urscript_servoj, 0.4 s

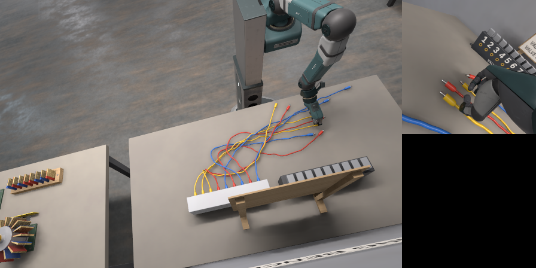R joints 78 67 126 -50 8, 162 -387 840, 9 1 -100, 9 -100 0, 6, tips 18 32 106, 18 62 108, 7 43 74. Torso joints 817. Base. Camera -331 -909 2004, -9 45 -89, 97 -16 -18
servoj([1.3624, 1.1628, 2.2040, -0.8724, 0.1462])
rq_move(240)
set_thumb([0.018, 0.032, 0.106])
set_index([0.018, 0.062, 0.108])
set_middle([0.007, 0.043, 0.074])
set_torso([0.817])
set_base([0.000, 0.000, 0.0000])

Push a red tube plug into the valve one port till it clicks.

servoj([1.3623, 1.2325, 2.1546, -0.8930, 0.1463])
rq_move(241)
set_base([0.000, 0.000, 0.0007])
